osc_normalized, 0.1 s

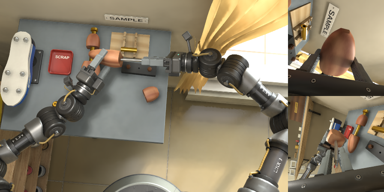R 623 -132 179, 30 93 -21, 46 -33 -83, 19. L 667 -5 150, 71 -70 -3, 19 16 97, 70. Base. Camera 255 -38 1286, 22 -6 -97, -20 -98 1

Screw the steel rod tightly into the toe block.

[-0.001, 0.000, -0.002, -0.101, -0.318, 0.067, 0.65, 0.000, 0.000, 0.000, 0.000, 0.000, 0.000, -0.10, 0.000, 0.000, 0.000]
